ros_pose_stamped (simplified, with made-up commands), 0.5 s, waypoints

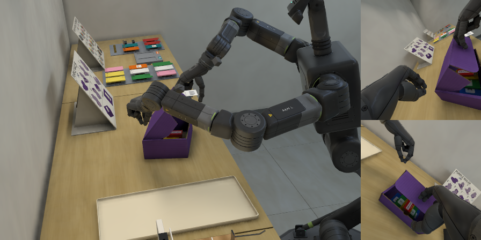R 536 -17 984, 9 1 -100, 99 14 9, 62, tips 15 9 124, 24 86 126, 7 85 125, -10 40 66, -21 39 59. L 686 158 975, 14 -33 -93, -58 74 -34, 0, tips 15 -41 125, 24 -53 126, 6 -52 126, -10 -40 66, -21 -39 59. Base. Camera 380 1759 1643, 10 -92 -38, -99 -8 -8
right_pose: {position: {x: 0.5355, y: -0.0168, z: 0.9835}, orientation: {x: 0.654, y: 0.755, z: 0.033, w: 0.029}}
right_gripper: {position: 0.0616}
right_thumb: {thumb_x: 0.0153, thumb_y: 0.0089, thumb_z: 0.1243}
right_index: {index_x: 0.0240, index_y: 0.0855, index_z: 0.1260}
right_middle: {middle_x: 0.0069, middle_y: 0.0854, middle_z: 0.1254}
right_ring: {ring_x: -0.0097, ring_y: 0.0401, ring_z: 0.0660}
right_little: {little_x: -0.0215, little_y: 0.0393, little_z: 0.0594}
left_pose: {position: {x: 0.6862, y: 0.1579, z: 0.9750}, orientation: {x: -0.315, y: 0.932, z: -0.180, w: 0.012}}
left_gripper: {position: 0.0000}
left_thumb: {thumb_x: 0.0152, thumb_y: -0.0415, thumb_z: 0.1249}
left_index: {index_x: 0.0236, index_y: -0.0527, index_z: 0.1257}
left_middle: {middle_x: 0.0062, middle_y: -0.0517, middle_z: 0.1259}
left_ring: {ring_x: -0.0099, ring_y: -0.0402, ring_z: 0.0660}
left_little: {little_x: -0.0210, little_y: -0.0388, little_z: 0.0593}
base: {forward: 0.0000, left: 0.0000, turn_left: 0.000}

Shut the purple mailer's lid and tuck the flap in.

right_pose: {position: {x: 0.5230, y: -0.0171, z: 0.9667}, orientation: {x: 0.651, y: 0.753, z: 0.072, w: 0.065}}
right_gripper: {position: 0.0629}
right_thumb: {thumb_x: 0.0153, thumb_y: 0.0096, thumb_z: 0.1236}
right_index: {index_x: 0.0239, index_y: 0.0862, index_z: 0.1249}
right_middle: {middle_x: 0.0059, middle_y: 0.0873, middle_z: 0.1259}
right_ring: {ring_x: -0.0097, ring_y: 0.0401, ring_z: 0.0656}
right_little: {little_x: -0.0208, little_y: 0.0392, little_z: 0.0586}
left_pose: {position: {x: 0.6852, y: 0.1567, z: 0.9757}, orientation: {x: -0.314, y: 0.932, z: -0.180, w: 0.016}}
left_thumb: {thumb_x: 0.0154, thumb_y: -0.0470, thumb_z: 0.1231}
left_index: {index_x: 0.0226, index_y: -0.0502, index_z: 0.1240}
left_middle: {middle_x: 0.0066, middle_y: -0.0486, middle_z: 0.1244}
left_ring: {ring_x: -0.0098, ring_y: -0.0402, ring_z: 0.0608}
left_little: {little_x: -0.0200, little_y: -0.0388, little_z: 0.0562}
